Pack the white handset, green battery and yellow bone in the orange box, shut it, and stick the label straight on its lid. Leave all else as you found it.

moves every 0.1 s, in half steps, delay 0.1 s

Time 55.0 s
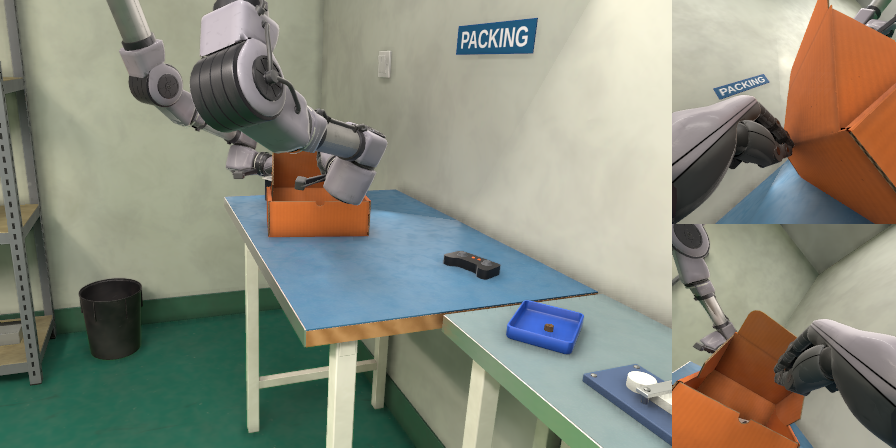C517 R497554531487552584493415552000t515542624i521553625m505550625r489540561l473538556e472510417 L489576584572562470443578525000t515454623i521445626m505449625r488458557l472460552e401515559

R497532511l500501499 Lt500500499m500501500r500501502
R497528514497498499500 Lr500501502
R498526515r500500501 Ll500500501
R499518514497500499500
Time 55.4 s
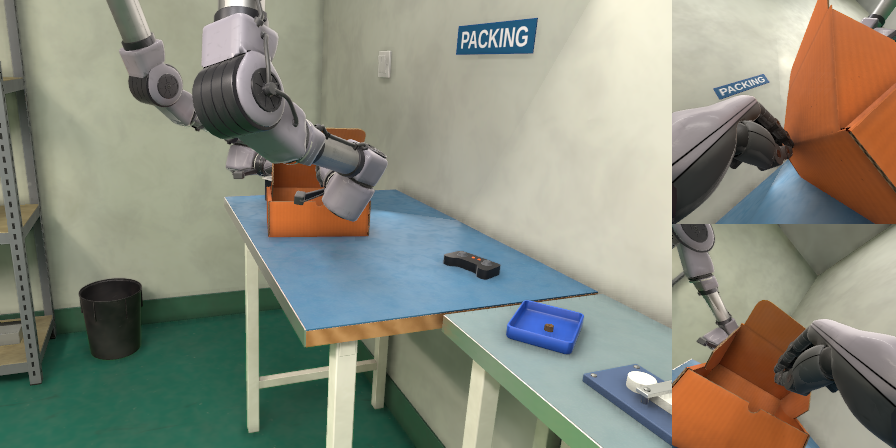C517 R497561534486551585492414551000t515542624i521553625m505550625r488541560l473539554e471514425 L489576584572562470443578525000t515455623i521445626m505449625r488459560l473461554e401515559

R498512508
R499506505
hold
hold
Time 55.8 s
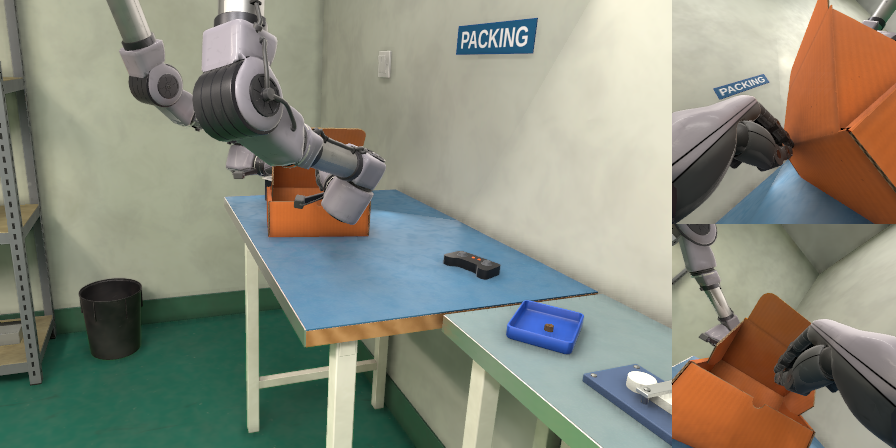C517 R496562536486552584492415551000t515542624i521553625m505550625r488541561l473539554e471515427 L489576584572562470443578525000t515455623i521445626m505449625r488459560l473461554e401515559

R501500497
R501498497
R498486497495500499500t501500500i500501500m500502500r500500501l500499502
R497468495490498499500t500494500i501506500m500508500r500499504l500499504
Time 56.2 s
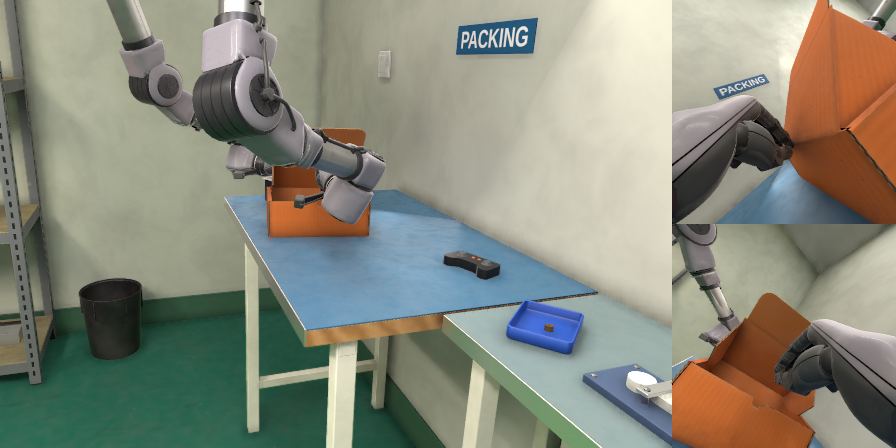C517 R496562535487553584492415553000t515542624i521553625m505550625r488541561l473538555e470514426 L489576584572562469443578525000t515455623i521445626m505449625r488459560l473461554e401515559

R495442489484496500500t500490500i501509500m500511500r500499505l500499504
R495418484481496500500t500490501m500510501l500500503 Lm500499500
R497402488485498498500
R501398497491500496500l500500501
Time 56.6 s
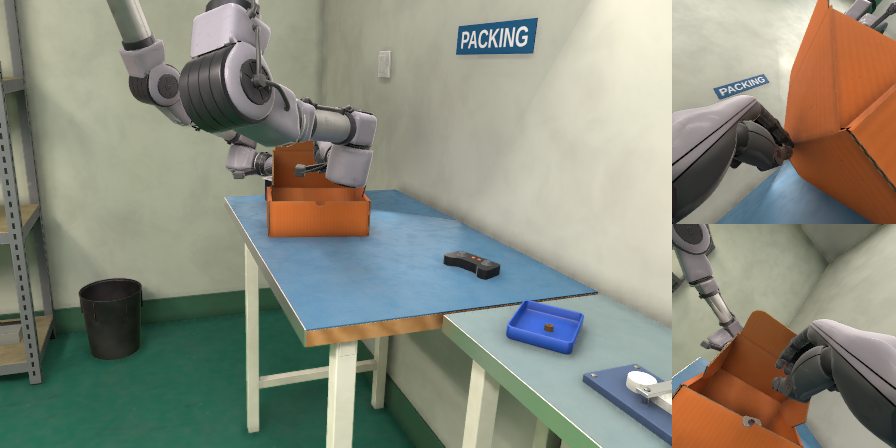C517 R495547533485563576490422562015t515532625i522562625m505562625r489540566l473538559e468509416 L489576584572562469443578525000t515455623i521445626m505448625r488459560l473461554e401515559

R503406512495502499500
R501418525496504498500
R500450531497504499500 Lm500501500
R501478528497504499500
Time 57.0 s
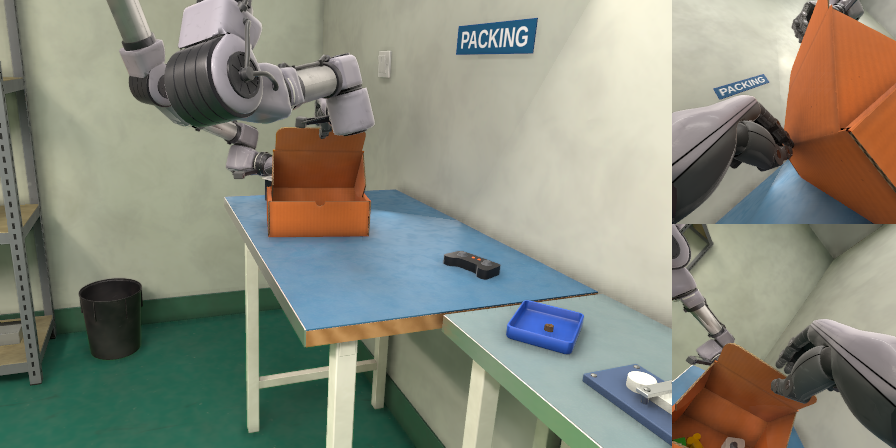C517 R496531536487565575490424565016t515531625i522562625m505563625r489540566l473538560e466509415 L489576584572562469443578525000t515455623i521445626m505448625r488459560l473461554e401515559

R500500519
R499506510
R500506504502500499500
R500504500
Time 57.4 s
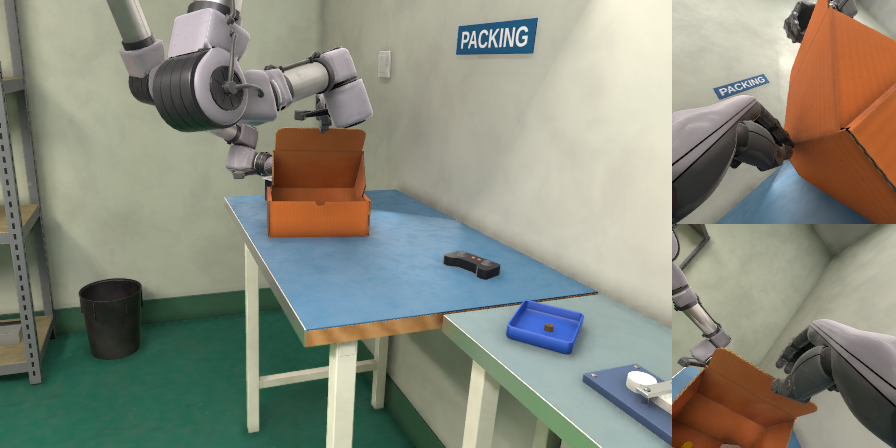C517 R496531539488566574491425565016t515531625i522562625m505563625r489540566l473538560e460512423 L489576584572562469443578525000t515455623i521445627m505449625r488459560l473461554e401515559

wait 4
R499500498
hold
R501500497
hold
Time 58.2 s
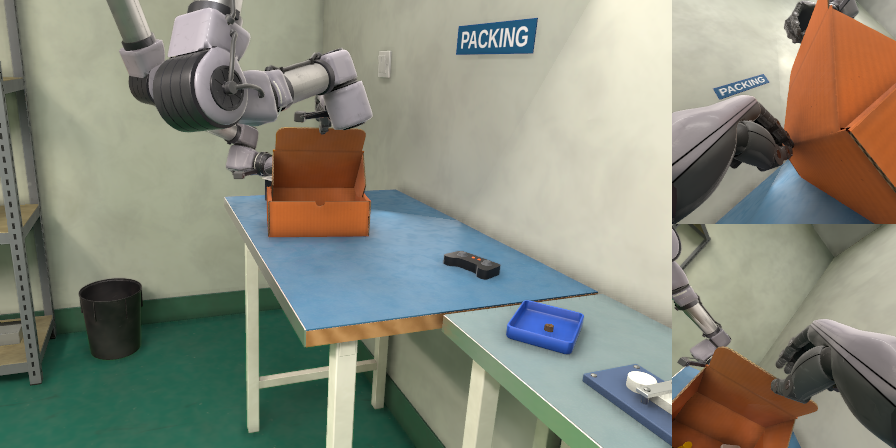C517 R496531539488566574490425565016t515531625i522562625m505563625r489540566l473538560e460512422 L489576584572562469443578525000t515455623i521445627m505449625r488459560l473461554e401515559

hold
hold
R498502501t500505500i500497500m500496500
R499504503t500507500i500496500m500495500 L501502497
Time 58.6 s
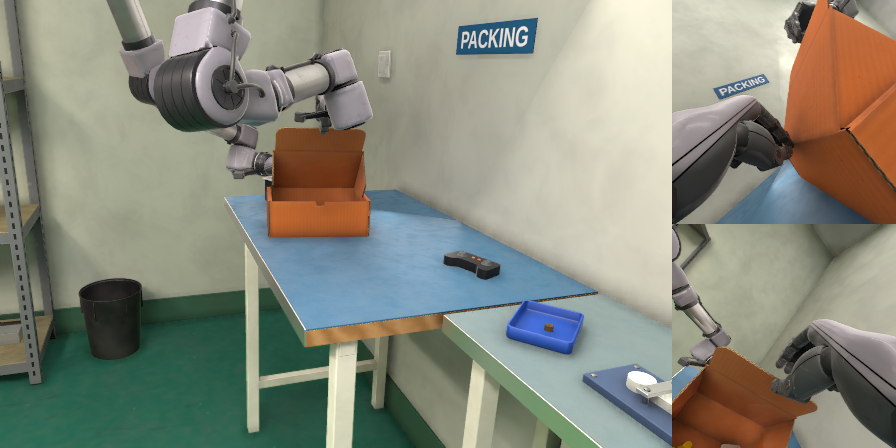C517 R496531539488566574490425565016t515531625i522562625m505562626r489540566l473538560e460512422 L489576584572562469443578525000t515455623i521445627m505449625r488459560l473461554e401515559

R499506505t500507500i500495500m500494500 L500502496i500504498
R499506505t500506500i500495500m500494500 L501502495
R499508505t500506500i500495500m500494500
R499508503i500495500m500495500
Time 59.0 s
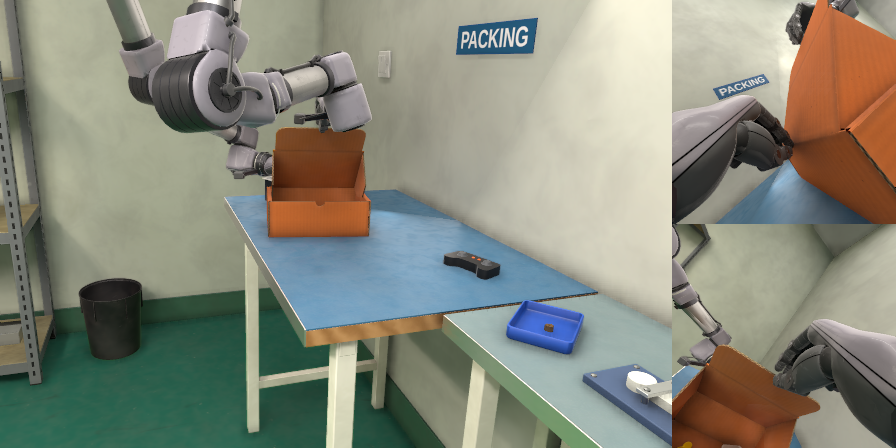C517 R496533540488566574490425565000t515540625i521555625m505554626r489540566l473538560e459512424 L489576584572562470443578525000t515455623i521445626m505449625r488459560l473461554e401515559

R499508503t500502499i500498500m500499499
R500508500t501508497i500497499m500497498r500500499l500500499
R501512497r500500498l500500498
R502518492r500500497l500500497
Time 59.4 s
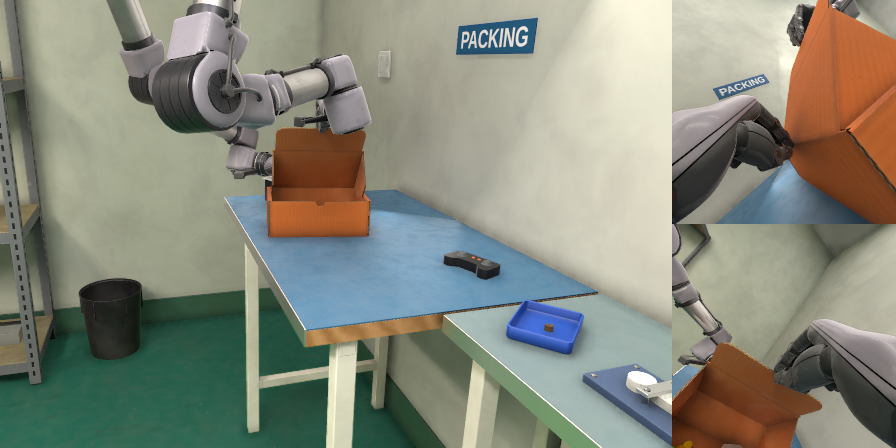C517 R496534540488565575490424565000t515543624i521553625m505553625r489540565l473538559e459512424 L489576584572562470443578525000t515455623i521445626m505449625r488459560l473461554e401515559

R502526485500500500500t500506498
R502536480503500501500
R502544480508500502500
R502550480514500503500
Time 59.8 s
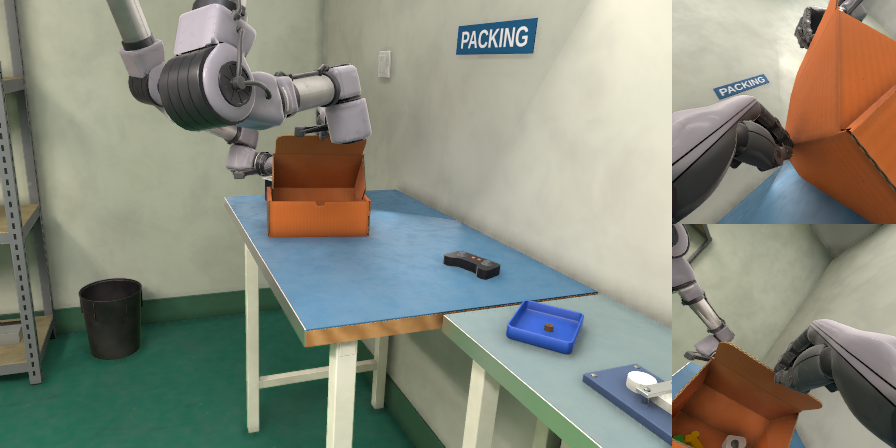C517 R496538537488564576490423563000t515543624i521553625m505553625r489540563l473538557e462511420 L489575584572562470443578525000t515455623i521446626m505449625r488459560l473461554e401515559

R501554483515500502500 Lt500499500
R502556487515500502500
R501556495515500502500 Lt500499499
R501554497514500503500 Li500502500m500499500
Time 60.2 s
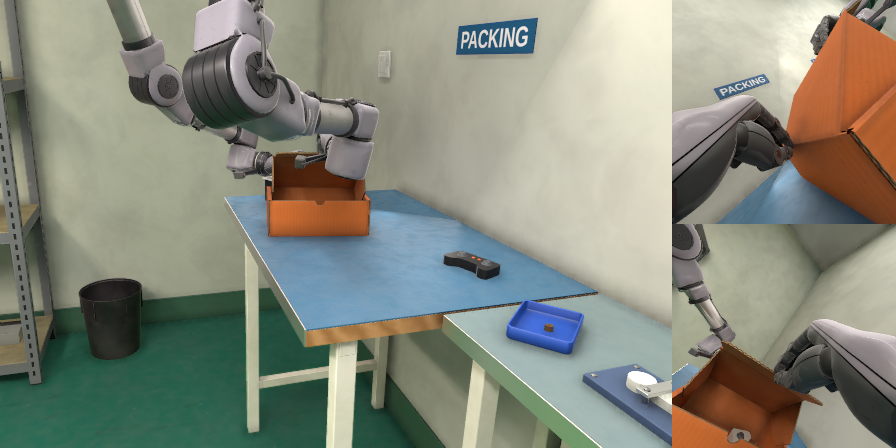C517 R497547533487555582492417555000t515542624i521553625m505553625r489540563l473538557e470509416 L489575585572562470443578525000t515456623i521446625m505449625r488459560l473461554e401515559

R501552502
R500548504
R498546508r500501499l500501499
R499540510497500499500
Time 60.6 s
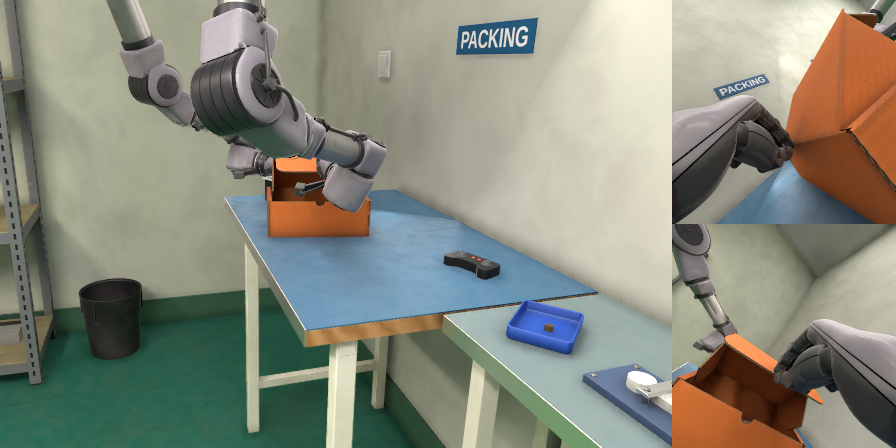C517 R497557533487551585493414550000t515542624i521551625m505553625r489540563l473538556e472512421 L489575584572562470443578525000t515456622i521446626m505449625r488459560l473461554e401516559

R499532510 Lm500501500
R500522507t501507498m500496499
R500512504498500501500t501508497i500498499r500500499
Rt502509497m500496498l500500499
